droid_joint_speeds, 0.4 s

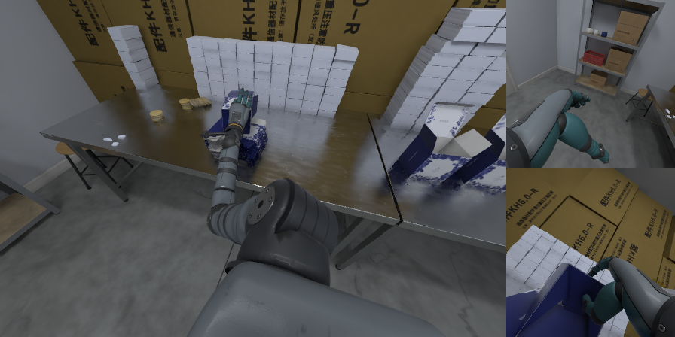R joints 34 11 69 85 -60 -9 34, 338 -710 185, 18 -86 -47, 3 -47 88, 68, tips 17 28 117, 21 82 126, 4 139 114, -16 134 108, -35 118 92. L joints 91 46 -68 136 48 -92 135, 451 58 309, 46 -60 -66, -81 -58 -3, 96, tips 15 12 123, 21 -106 124, 4 -106 125, -13 -107 122, -28 -104 102. Torso joints 652. Camera 76 -77 545, 20 -66 -72, -96 -29 0

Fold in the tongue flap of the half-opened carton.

[0.64, 0.01, 1.02, -0.52, -0.11, 1.55, -0.70, 0.45, -0.003, 0.001, 0.000, 0.000, 0.000, 0.000, 0.000, 0.000, 0.000, 0.000, 0.000, 0.000, 0.000, 0.000, 0.000, 0.00, 0.00, 0.00, 0.00, 0.00, 0.00, 0.00, 0.00, 0.000, 0.000, 0.000, 0.000, 0.000, 0.000, 0.000, 0.000, 0.000, 0.000, 0.000, 0.000, 0.000, 0.000, 0.000, 0.000]
